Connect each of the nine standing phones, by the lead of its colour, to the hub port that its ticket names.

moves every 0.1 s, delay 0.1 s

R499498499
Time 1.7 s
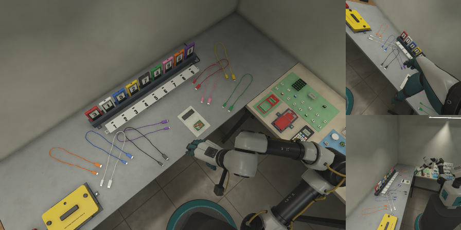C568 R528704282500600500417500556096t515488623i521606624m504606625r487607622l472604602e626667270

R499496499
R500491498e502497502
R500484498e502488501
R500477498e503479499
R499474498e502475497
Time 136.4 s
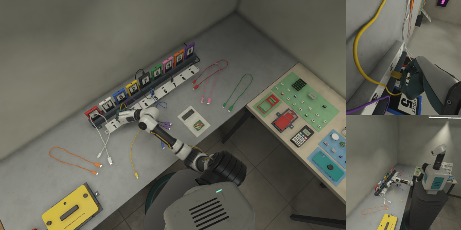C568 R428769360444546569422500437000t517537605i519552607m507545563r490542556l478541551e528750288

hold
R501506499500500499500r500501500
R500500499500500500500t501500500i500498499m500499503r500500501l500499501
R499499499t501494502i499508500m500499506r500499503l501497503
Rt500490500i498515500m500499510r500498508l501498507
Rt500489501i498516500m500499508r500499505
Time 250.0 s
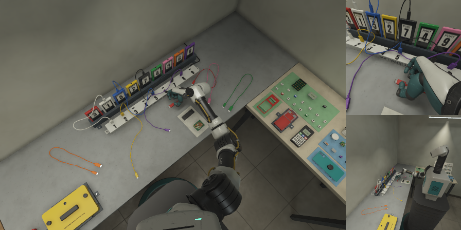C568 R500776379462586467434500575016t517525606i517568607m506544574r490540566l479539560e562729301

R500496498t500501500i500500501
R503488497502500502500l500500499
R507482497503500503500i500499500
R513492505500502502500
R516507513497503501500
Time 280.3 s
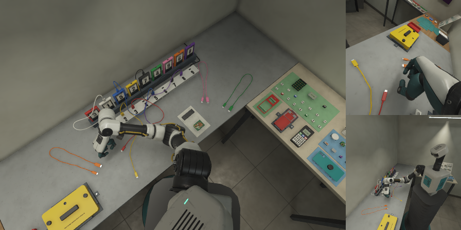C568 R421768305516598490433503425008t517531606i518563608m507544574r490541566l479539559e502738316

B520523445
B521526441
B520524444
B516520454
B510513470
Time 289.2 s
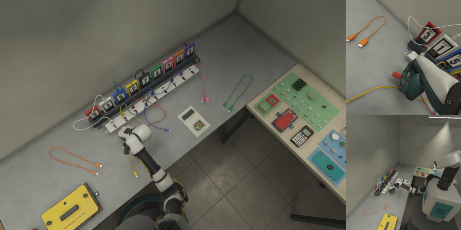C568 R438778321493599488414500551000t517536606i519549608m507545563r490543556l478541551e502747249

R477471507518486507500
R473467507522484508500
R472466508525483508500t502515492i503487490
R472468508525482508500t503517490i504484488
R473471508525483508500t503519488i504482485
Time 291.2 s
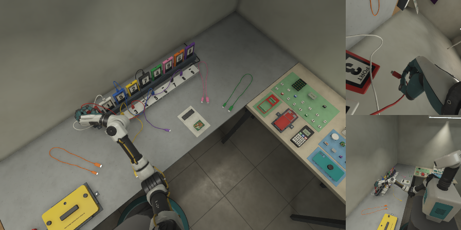C568 R391730349438504578422492438000t517536607i519549608m507545563r490543557l478542551e482739260

R506506508t502515491
Rt502514492i503487490
R499498498500500499500m500500501l500500501
Rr500500501
hold
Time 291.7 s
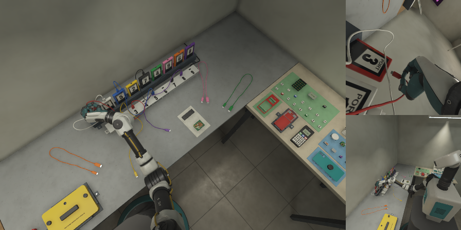C568 R394734354438501579421494439000t517536607i519549608m507546562r490544555l478542550e484737264

hold
hold
hold
R500499497
hold
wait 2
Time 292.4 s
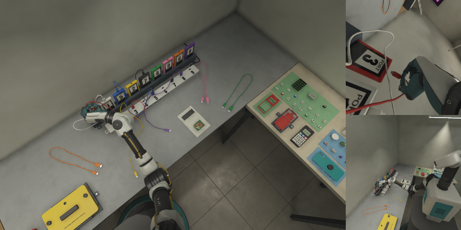C568 R394734354438501579421494439000t517536607i519549608m507546562r490544556l478542551e484738263

hold
R499501499501497499500
R499504499502495498500
R500504499501496498500
R500503499
R500502499
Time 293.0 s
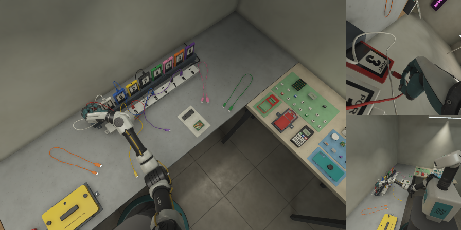C568 R393736354435502576424496435000t517536607i519549608m507546562r490544556l478542551e485736265

R499502498
R500502498
Rt503517490i504485487
R500501499500500500500t503519488i504483485m500499500
Rt504522486i505481483
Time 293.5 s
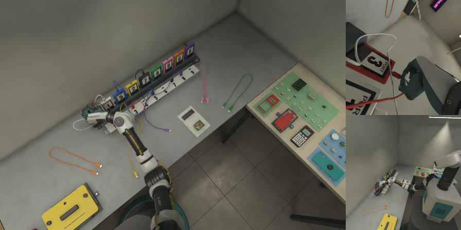C568 R393737354435502576424497435000t517536607i519549608m507546562r490544556l478542551e485736266

Rt504524484i506479481
R500502498t504527480i506476477
R500503498t505527480
R500504498
R500505498
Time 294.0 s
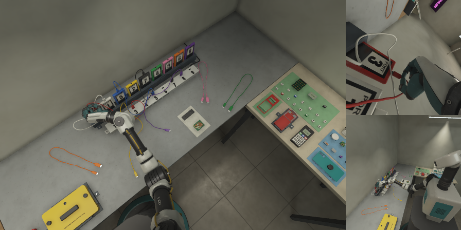C568 R393737354435501576424497435000t517537607i519550609m507545562r490544556l478542551e485736266

R500507498
R500509499
R500511499
R500511499
R500512499
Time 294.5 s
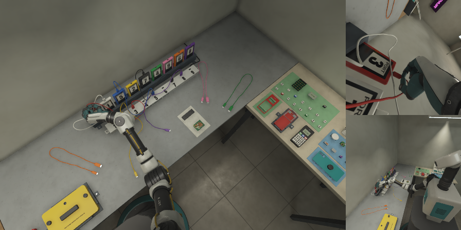C568 R393737354435500576424497435000t517537607i519550609m507545562r490544556l478542551e484736266

R500512499
hold
R501512499
hold
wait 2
R501513499
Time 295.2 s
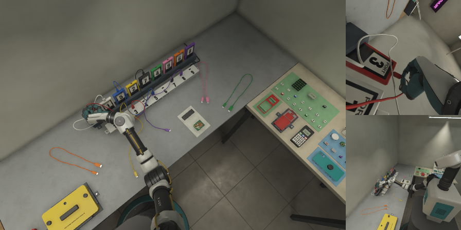C568 R393738354435500576424497435000t516537607i519550609m507545562r490544556l478542551e484736266

R501515500
R502515500
R501515499
R501515499
hold
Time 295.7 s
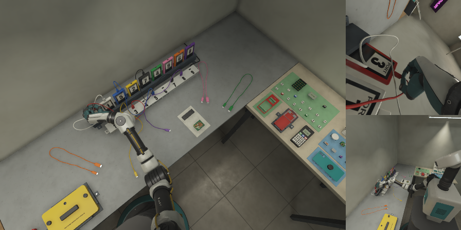C568 R394739354435500576424496435000t516537607i519550609m507545562r490544556l478542551e484736266

hold
R500506499499500499500t505524483i506478480m500500501r500499501l501499501
R500499498500499500500t503513492i502491490m499500504r500498504l501498503
R499498498t502498499i499508497m499499509r500498507l501498504
Rt501492500i498515499m500499506r500498508l500498505
R499498497t501489501i498516500m500500506l500499503
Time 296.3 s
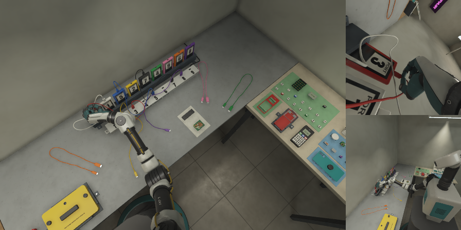C568 R394738354434500575425496434000t517538606i520552608m506544567r490542560l478540553e485736266

R500497496t500490501i498510501m500500502r500499503
R502497495t500496500i499503500m500500502r500500502l501500502
R505498494t500500499i500499500m500500503
R510498488t500502500
R514499482t500501500l500500502
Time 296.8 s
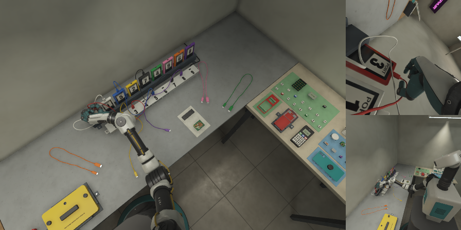C568 R394738353434500575425496434012t517528606i517566608m506544572r490540566l479539558e486737265

R517498479
R516498480
R510498487
hold
R499498499
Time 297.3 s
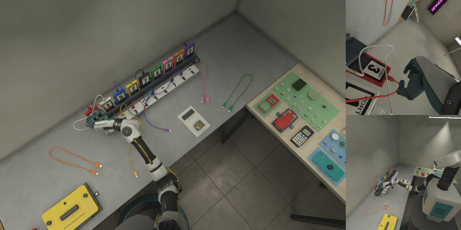C568 R402738344434500575425496434011t517529606i517565608m506544574r490540566l479539560e496742258

hold
hold
hold
R509503493497499499500t499493500i499506500
R520509487493497497500i499507500
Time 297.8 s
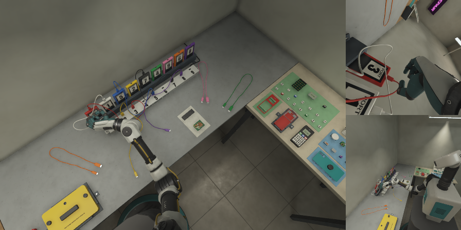C568 R402738345434500575425496434011t517529606i517565608m506544574r490540566l479539560e496742258

R530514480489495494500
R535516475484493491500
R537517473480493489500
R536516473477494487500
R534515475476496486500
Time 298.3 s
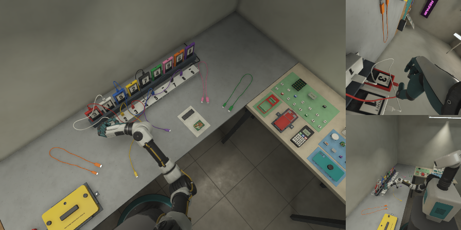C568 R417747334429525566430489429021t516522606i517572608m506544574r490540566l479539560e513741256

R532515477476498486500
R530514478476498486500
R530513477476499485500
R529512477477500485500
R526511479479501487500
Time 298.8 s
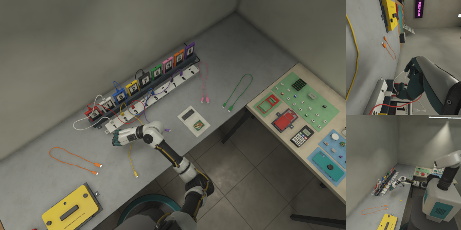C568 R434757321438566543429477433021t516522606i517572608m506544574r490540566l479539560e530735258

R519508484484501490500
R513505489489501492500
R507502493494500495500
hold
hold
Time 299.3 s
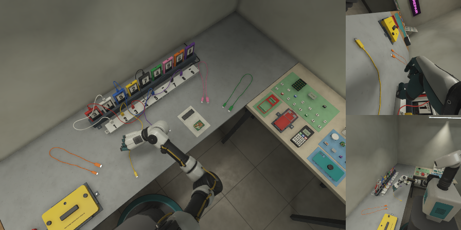C568 R445762313452584524424473441021t516522606i517572608m506544574r490540566l479539560e536730259

hold
hold
R499499500
R498499501
hold
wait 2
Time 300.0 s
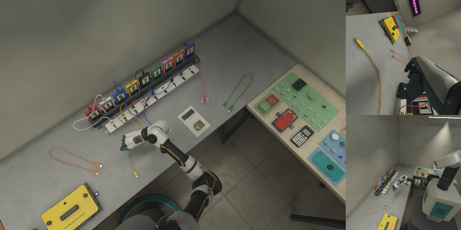C568 R444762314452584524424473441021t516522606i517572608m506544574r490540566l479539560e536731259

B500498501
B500491505
B499482510
B499473514
B499465517
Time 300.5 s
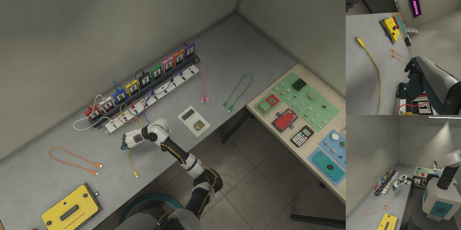C568 R445762316452585523425473439021t516522606i517572608m506544574r490540566l479539560e538730262

B498460520
B498458522
B499459521
R497498497500500500500 B499461520
B499466518
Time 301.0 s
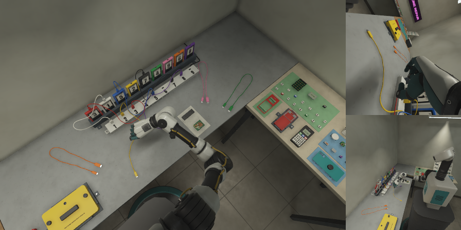C568 R454762328450584519430473434021t516522606i517572608m506544574r490540566l479539560e549730280

B499473514
B499482509
B499491504
B499495502
B498491505
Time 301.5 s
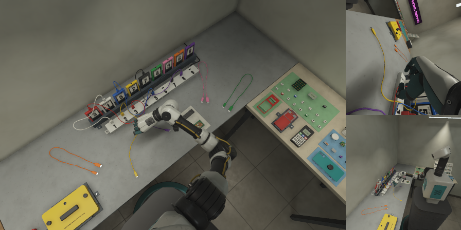C568 R457762334449584517433473431021t516522606i517572608m506544574r490540566l479539560e555731292

B497483509
B496474512
B494467515
B493462518
B493461519
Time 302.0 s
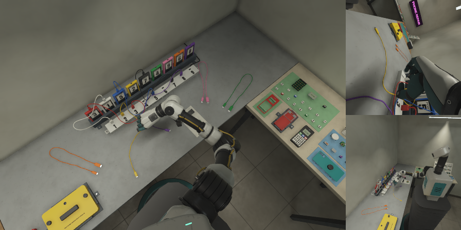C568 R462762340448585514436473429021t516522606i517572608m506544574r490540566l479539560e561730301

B494461519
B494464517
B494467516
B495474513
B497481510
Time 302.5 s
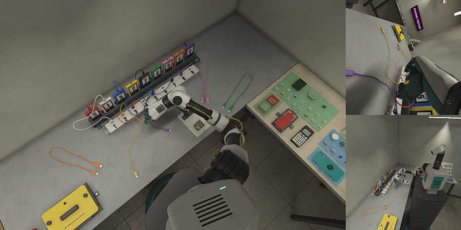C568 R470762350447584511441473424021t516522606i517572608m506544574r490540566l479539560e571731318

B498489505
B499495502
B498494503
B496487507
B493479511
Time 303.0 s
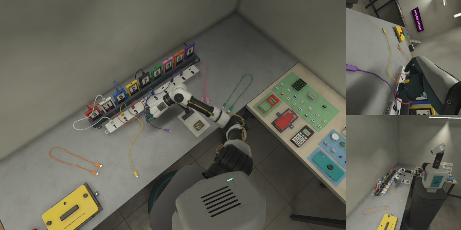C568 R471762351448585510442473423021t516522606i517572608m506544574r490540566l479539560e574731323

B491472514
B489466517
B489464519
B489463520
B489464518
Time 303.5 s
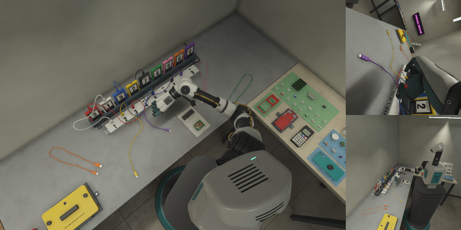C568 R480762360447584506447473420021t516522606i517572608m506544574r490540566l479539560e583730336

B489466517
B491470516
B493476513
B495484508
B497491505
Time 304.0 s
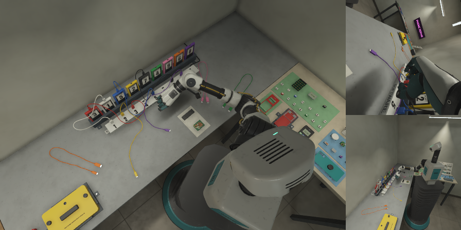C568 R486762368446584503452473417021t516522606i517572608m506544574r490540566l479539560e590731350

B498496502
B497494504
B494487507
B490479511
B487473515
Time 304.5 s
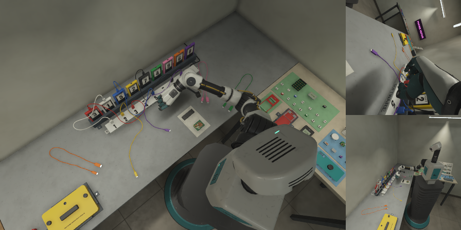C568 R487762368447585503453473416021t516522606i517572608m506544574r490540566l479539560e593731354

B486469518
B485466519
B484465519
B485466519
B486468518
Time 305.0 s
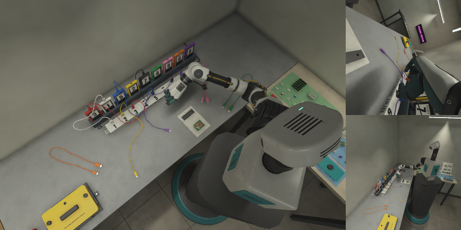C568 R496762377446584499459473413021t516522606i517572608m506544574r490540566l479539560e602730368

B487472515
B489478512
B492484509
B496490506
hold
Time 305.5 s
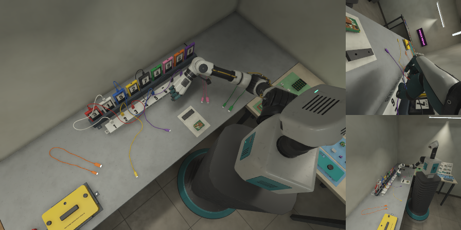C568 R502762382446584496464473411021t516522606i517572608m506544574r490540566l479539560e608731380

hold
hold
hold
hold
R508501503497501494500
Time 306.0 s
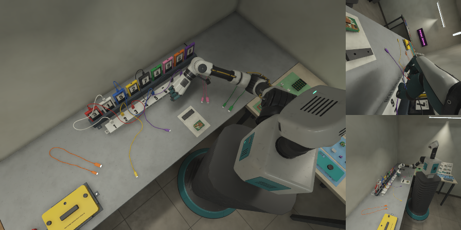C568 R501762382447584496464473411021t516522606i517572608m506544574r490540566l479539560e608731381

R516504505494502488500
R525507507492504481500
R531510509490505476500
R534511510489506474500
R535510510488506474500
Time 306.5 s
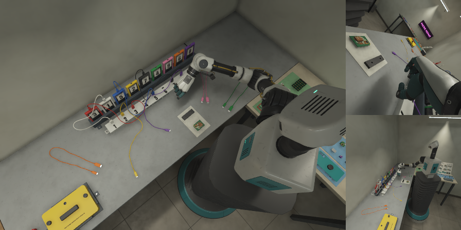C568 R516767386477596485448475418021t516522606i517572608m506544574r490540566l479539560e610726385

R537509510489507474500
R539509510489507474500
R542512510490507474500
R544514510491506476500
R544515510494505479500
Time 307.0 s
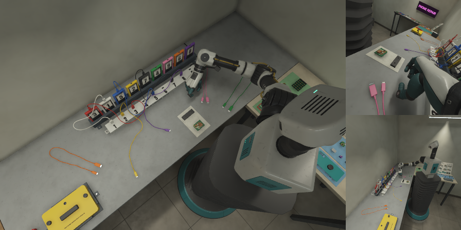C568 R536773390515594468431486429021t516522606i517572608m506544574r490540566l479539560e612722388

R540514509496504483500
R531510507497503487500
R522506504498502491500
R511503502
R504500500
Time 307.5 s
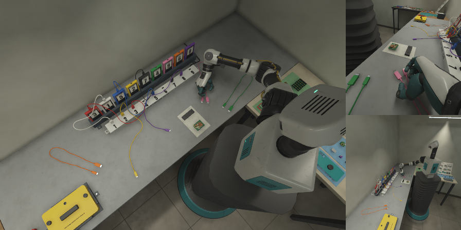C568 R554779394534585460425499434021t516522606i517572608m506544574r490540566l479539560e617718390

hold
hold
hold
R499504494
R499509490
R499512487
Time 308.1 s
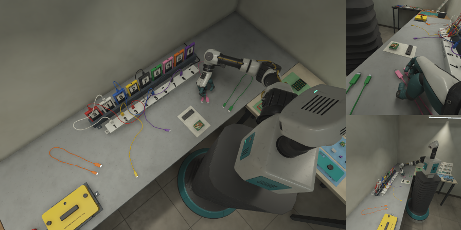C568 R554780393535585460425500434021t516522606i517572608m506544574r490540566l479539560e618719388

R499513486
R499512488
R499510491
R500506495501500499500
R500505497
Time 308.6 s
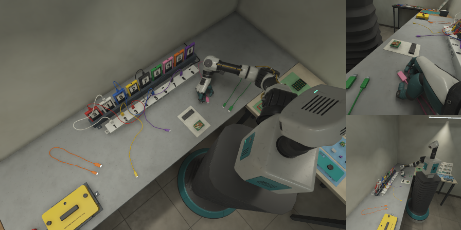C568 R554786388535585460425499434020t516522606i517571607m506544574r490540566l479539560e617724385

hold
hold
Ri499502501
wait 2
Rt501505500i500496501
hold
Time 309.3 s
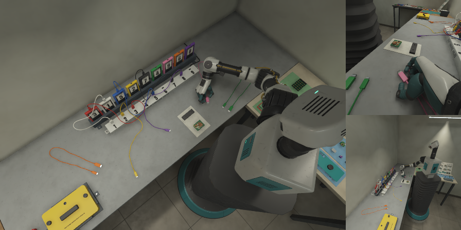C568 R554787387534585461425499434020t516522606i517571607m506544574r490540566l479539560e617724384

Ri500496501
Rt500502500i500495500
Rt500502500i500494500
Rt499497500
Rt500496500i501494500
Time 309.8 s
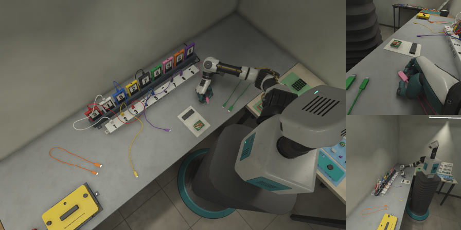C568 R554787387534585461425499434012t517528607i518565608m506543574r490540566l479539560e617724384

Rt500500499i500498499
Rt501506498i501495497m500500498r500500498l500500499
Rt501510497i501492495m500500497r500500497l501500497
Rt501510497i501491495m500500497
Ri501492497m500500497r500500497
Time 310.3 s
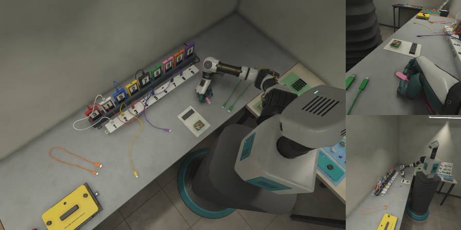C568 R554787387534585461425499434006t517530605i519560606m506543572r490540564l479539558e617725384

Rt501507498m500500497r500500497l501500498
Ri501493498m500500497l500500498
Rt501508497i501492497m500500497r500500497l500500498
Ri501491497m500500497r500500497l500500498
hold
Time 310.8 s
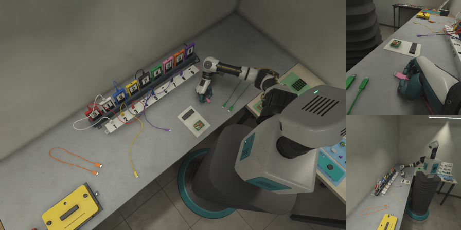C568 R554787387535585461425500434005t518532606i519560607m506544568r490540560l479539555e617725384

Rm501500497r500501497l500501498
hold
Rm500500497l500501498
hold
Rt500507496m500501498r499501499l500501499
hold
hold
Ri502491495r500501499
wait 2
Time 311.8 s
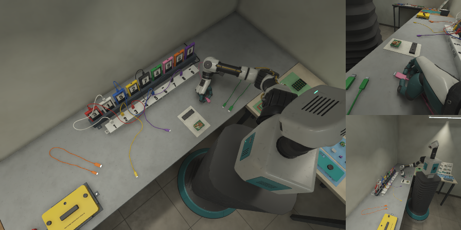C568 R554787387535585461425500434005t518532606i518560608m507545563r490542556l478541551e617725384

hold
R501501500
hold
R501499500
R501496500
R500491501
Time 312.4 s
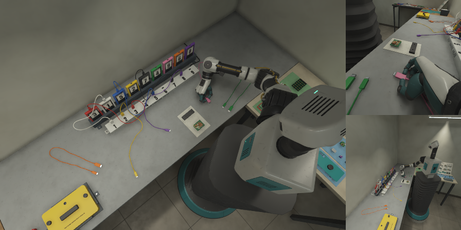C568 R554787388535585461425500434005t518533606i519560608m507545563r490543556l478541551e617725384

R499486503t499504498i500493497
R499482506t499501499i500495498
R499481508
R499483509m500500501
R499488508
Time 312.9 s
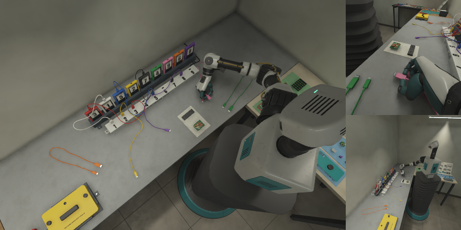C568 R554781390535585461425501434005t517532606i518560608m507545563r490543556l478541551e619719388

R499493504
hold
hold
hold
R488493499501498504500
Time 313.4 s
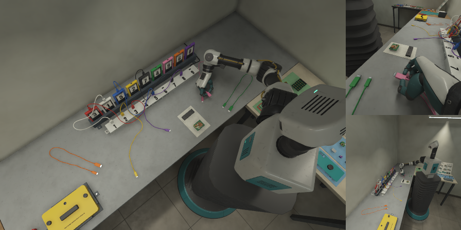C568 R553778393535585461425501434005t517532606i519560608m507545563r490543556l478541551e618717390

R476486500502496509500
R463480501505494515500
R457478501509491520500
R458479501513489523500
R465482503514489524500t500502498
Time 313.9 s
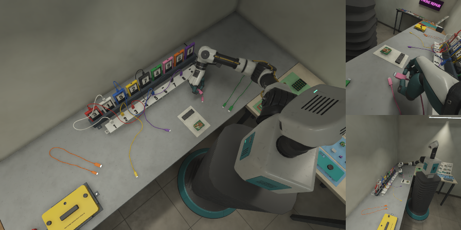C568 R537770394517595472434490425005t517532606i519560608m507545563r490543556l478541551e612720390

R472485503514489523500t500503498i501494497
R477487502514489522500t500504497i501493496
R483490501512491516500t500503498i501494497m500500499
R489493500509494511500t500502498i501495497
R494496499505497506500i501495498
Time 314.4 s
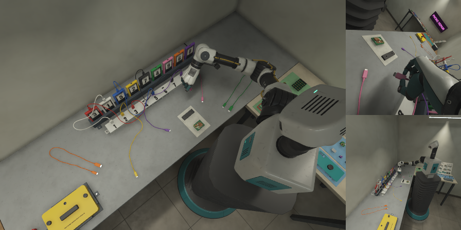C568 R523764396485599496453489412005t517532606i519560608m507545563r490543556l478541551e611719391

R498498499
Ri500495498m500500501
hold
hold
hold
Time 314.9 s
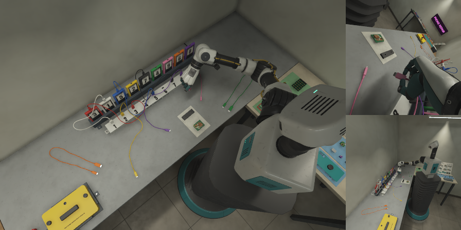C568 R522764397482598498455490411005t518532606i518560608m507545563r490543556l478541551e612718391

hold
B500500494
B500501480
B501502462
B501502448
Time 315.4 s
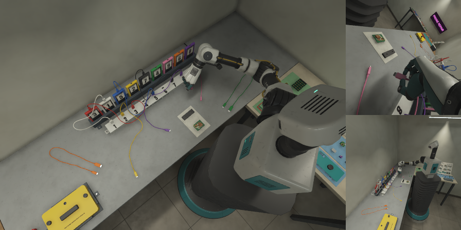C568 R527764399482598499451490413005t518532606i518560608m507545564r490543556l478541551e615718390

R500498498 B501502442
B500503443
B500503450
B500501465
B501500483
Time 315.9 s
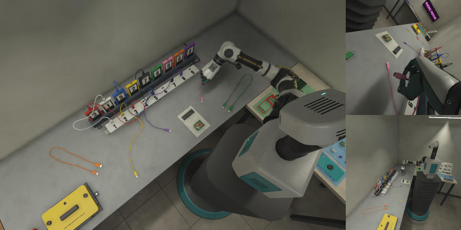C568 R552764406482598503434490425005t518532606i518560608m507545564r490543556l478541551e638718378

hold
hold
hold
Rt499501499i501495497r500500501
hold
